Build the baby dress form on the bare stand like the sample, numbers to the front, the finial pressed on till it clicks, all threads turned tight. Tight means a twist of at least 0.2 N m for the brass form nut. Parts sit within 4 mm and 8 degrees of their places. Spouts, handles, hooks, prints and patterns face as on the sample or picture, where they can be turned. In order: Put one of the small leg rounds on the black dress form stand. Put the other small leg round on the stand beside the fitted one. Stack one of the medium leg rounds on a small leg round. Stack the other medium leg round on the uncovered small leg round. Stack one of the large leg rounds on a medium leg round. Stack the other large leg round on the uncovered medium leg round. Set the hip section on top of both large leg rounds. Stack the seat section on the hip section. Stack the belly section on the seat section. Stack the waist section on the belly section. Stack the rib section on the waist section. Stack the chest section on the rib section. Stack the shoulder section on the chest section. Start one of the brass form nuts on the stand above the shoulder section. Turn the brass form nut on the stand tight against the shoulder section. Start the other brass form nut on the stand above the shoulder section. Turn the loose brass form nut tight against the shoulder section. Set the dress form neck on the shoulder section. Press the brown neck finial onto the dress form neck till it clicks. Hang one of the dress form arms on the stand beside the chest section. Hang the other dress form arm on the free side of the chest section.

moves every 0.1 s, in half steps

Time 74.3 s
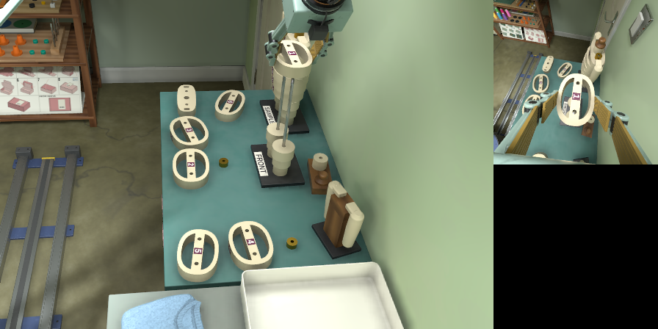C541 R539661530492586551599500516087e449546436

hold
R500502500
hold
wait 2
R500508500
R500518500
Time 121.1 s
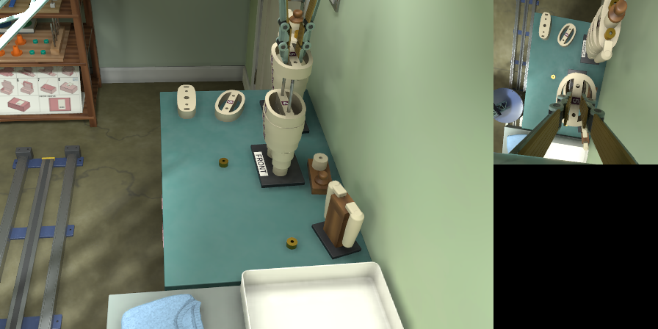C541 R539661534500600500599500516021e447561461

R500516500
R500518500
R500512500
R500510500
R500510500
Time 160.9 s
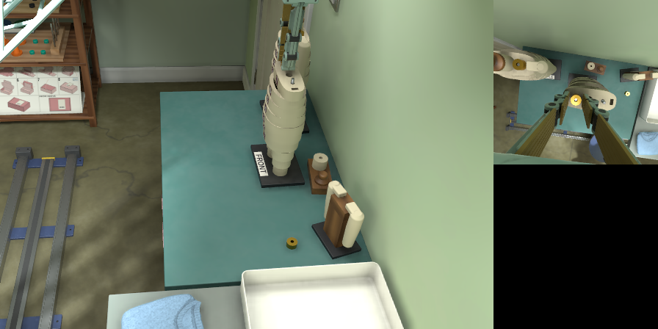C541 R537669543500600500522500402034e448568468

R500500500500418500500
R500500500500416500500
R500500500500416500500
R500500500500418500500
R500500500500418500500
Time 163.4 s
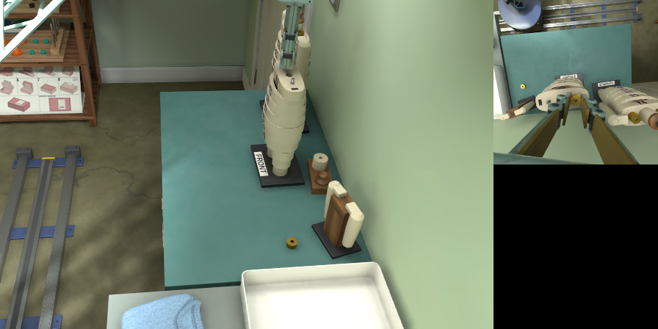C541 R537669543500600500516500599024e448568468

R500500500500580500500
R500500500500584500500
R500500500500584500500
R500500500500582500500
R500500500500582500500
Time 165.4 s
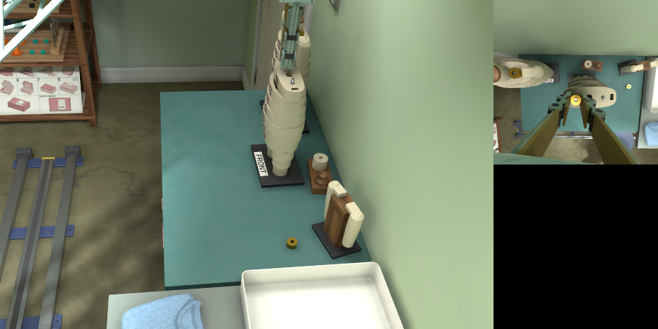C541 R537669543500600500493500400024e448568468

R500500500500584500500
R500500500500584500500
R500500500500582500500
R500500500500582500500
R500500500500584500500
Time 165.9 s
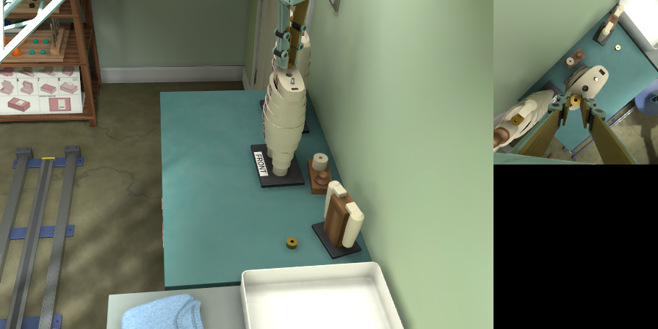C541 R537669543500600500426500433024e448568468

R500500500500584500500
R500500500500582500500
R500500500500582500500
R500500500500582500500
R500500500500584500500
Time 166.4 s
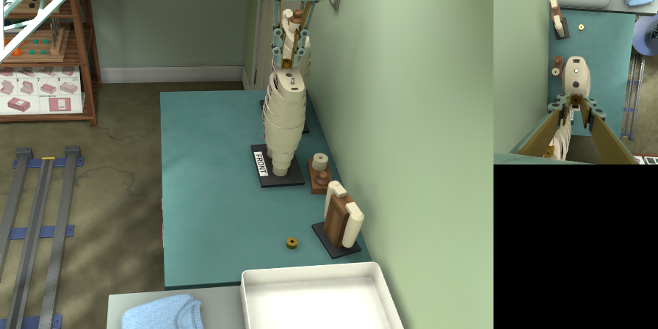C541 R537669543500600500400500503024e448568468

R500500500500584500500
R500500500500582500510
R500500500500572500500
R500500500500558500500
R500500500500534500500
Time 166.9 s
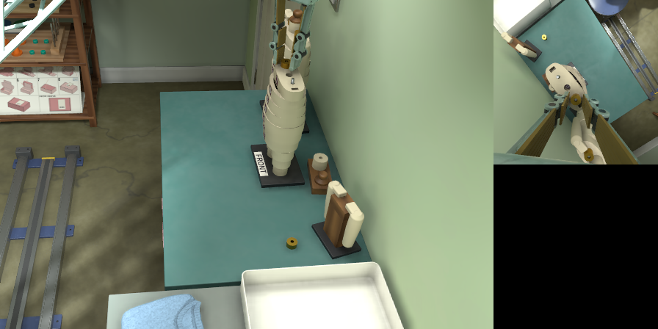C541 R537669543500600500422500562034e448568468

hold
R500500500500502500500
hold
hold
R500500500500478500500
R500500500500456500500
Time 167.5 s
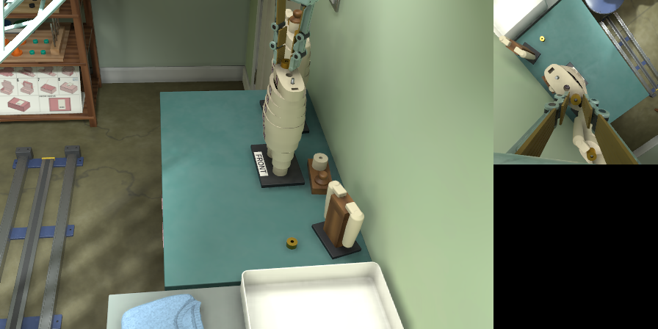C541 R537669543500600500420500560034e448568468

R500500500500436500500
R500500500500424500500
R500500500500418500500
R500500500500418500500
R500500500500418500500
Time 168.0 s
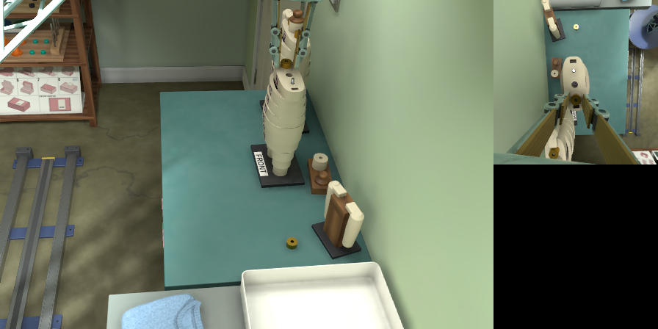C541 R537669543500600500400500497034e448568468

R500500500500418500500
R500500500500416500500
R500500500500416500500
R500500500500418500500
R500500500500418500500
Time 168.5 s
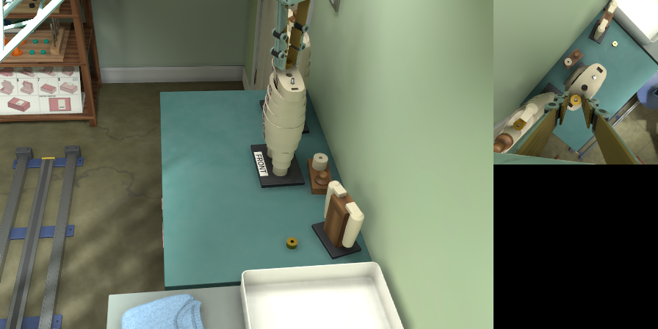C541 R537669543500600500430500429034e448568468

R500500500500418500500
R500500500500416500500
R500500500500418500500
R500500500500418500500
R500500500500418500500
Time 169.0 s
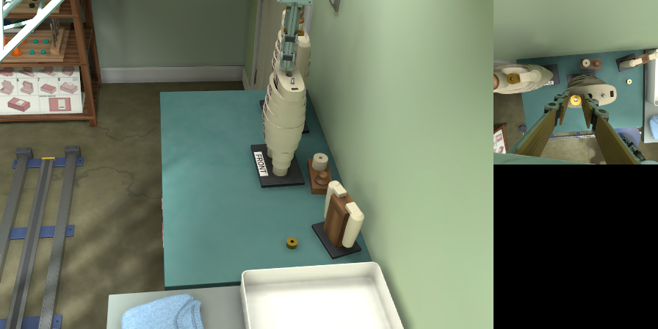C541 R537670543500600500499500400034e448567468

R500500500500416500500
R500500500500416500500
R500500500500418500500
R500500500500418500500
R500500500500418500500
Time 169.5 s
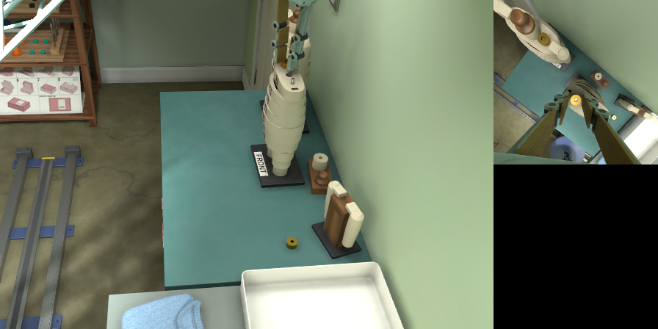C541 R537670543500600500568500427034e448567467

R500500500500418500500
R500500500500418500500
R500500500499416498500
R500500500499416498500
R500500500500418500500
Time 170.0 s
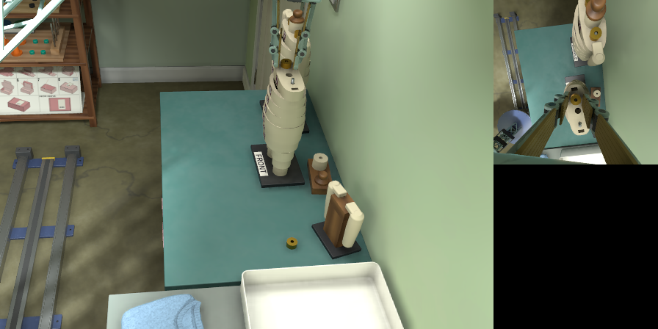C541 R537670543500600500600500495034e447567468

R501500502500418500500
R500500500500418500500
R500500500500416500500
R500500500500416500500
R500500500500418500500
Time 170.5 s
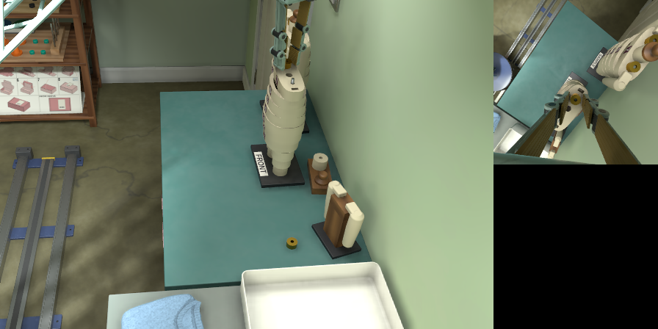C541 R537669543500600500576500565034e448568468

R500500500500418500500
R500500500500418500500
R500500500500416500500
R500500500500422500479
R500500500500436500500
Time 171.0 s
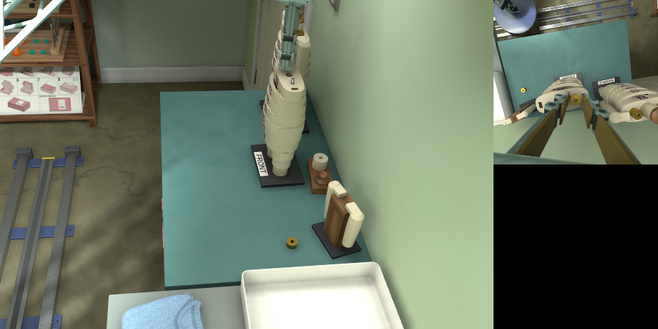C541 R537669543500600500511500599034e448568468

R500500500500456500500
R500500500500480500500
R500500500500504500500
R500500500500528500500
R500500500500548500500
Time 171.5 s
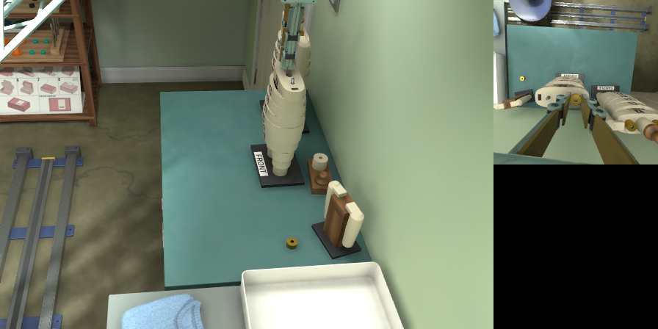C541 R537669543500600500499500600026e448568468

R500500500500568500500
R500500500500580500500
R500500500500586500500
R500500500500586500500
R500500500500584500500
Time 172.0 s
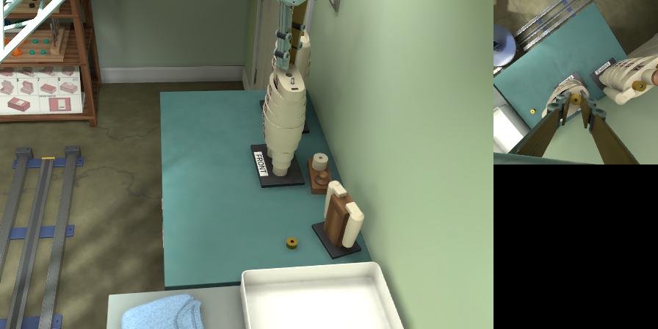C541 R537669543500600500565500576026e448568468

R500500500500584500500
R500500500500584500500
R500500500500584500500
R501500502500586500500
R501500502500586500500
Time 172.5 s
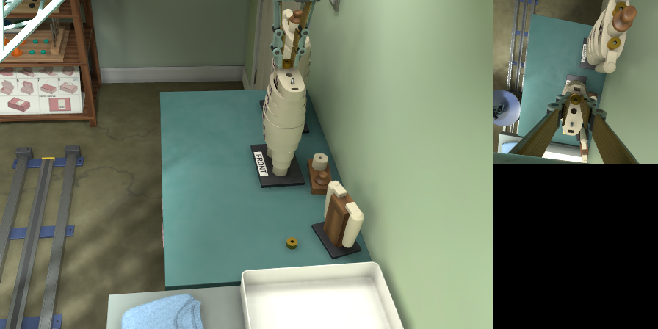C541 R537669543500600500600500509026e448568468

R501500502500586500500
R501500502500584500500
R501500502500584500500
R501500502500584500500
R501500502500586500500
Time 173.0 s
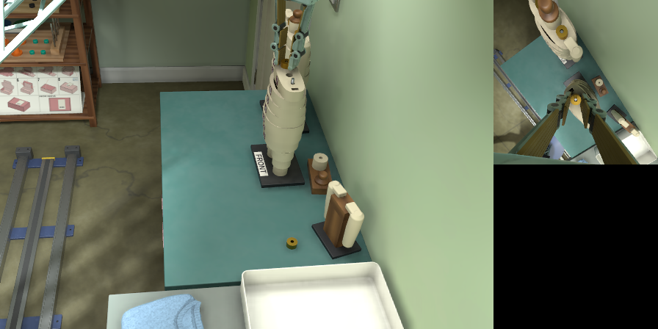C541 R537670543500600500577500436026e448568468

R501500502502584499500
R501500502502584499500
R501500502500586500500
R501500502500586500500
R501500502500584500500
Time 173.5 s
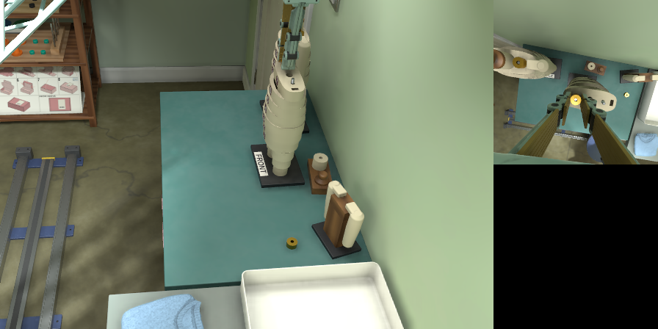C541 R537670543500600500509500400026e448568468

R500500500502584499500
R500500500500584500500
R500500500500586500500
R500500500500586500500
R500500500500586500500
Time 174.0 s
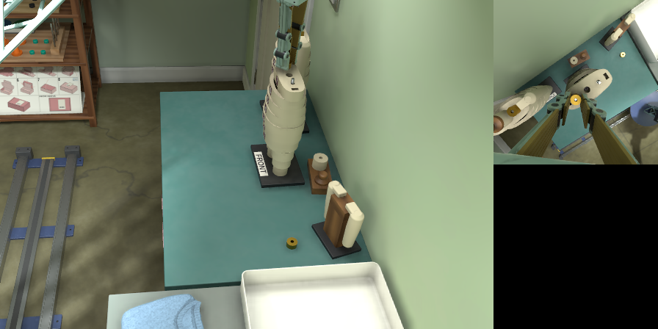C541 R537670543500600500437500423026e448568468

R500500500500584500500
R500500500500584500500
R500500500500584500500
R500500500500584500500
R500500500500586500500
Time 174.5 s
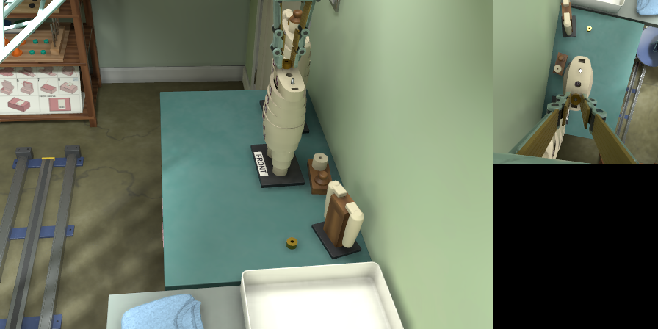C541 R537670543500600500401500489026e448568468

R500500500500586500500
R500500500500584500500
R500500500500578500510
R500500500500564500508
R500500500500542500500
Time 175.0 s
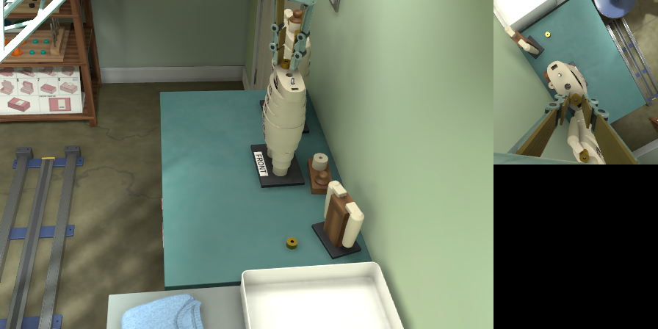C541 R537670543500600500418500557034e448568468

R500500500500520500500
hold
hold
hold
hold
R500500500500478500500
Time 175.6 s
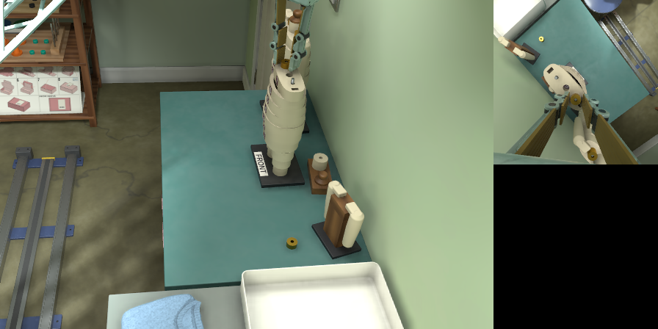C541 R537670543500600500424500564034e448568468

R500500500500456500500
R500500500500436500500
R500500500500424500500
R500500500500418500500
R500500500500418500500
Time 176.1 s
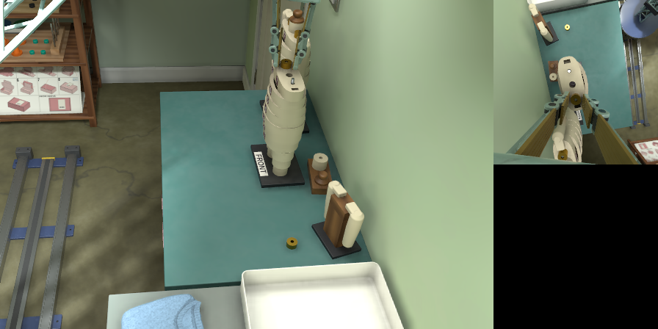C541 R537670543500600500401500512034e448568468

R500500500500418500500
R500500500500418500500
R500500500500416500500
R500500500500416500500
R500500500500418500500
